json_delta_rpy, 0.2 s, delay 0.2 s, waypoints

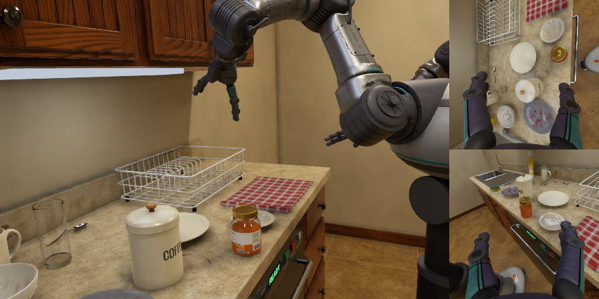R 288 47 223, -15 93 -35, 99 14 -5, 83, tips 0 -50 96, 8 49 97, -8 49 97. L 182 415 362, 62 4 -79, -64 -55 -53, 83, tips 0 50 96, 8 -49 97, -8 -49 97. Camera -458 602 408, 94 -29 -21, -30 -95 -6

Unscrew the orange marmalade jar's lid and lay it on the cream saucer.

{"right": {"position": {"x": -7.7, "y": 44.0, "z": -24.4}, "rotation": {"roll": 3.6, "pitch": -0.5, "yaw": -4.5}}, "left": {"position": {"x": 12.0, "y": -15.7, "z": -44.0}, "rotation": {"roll": 9.9, "pitch": 9.5, "yaw": -16.7}}}
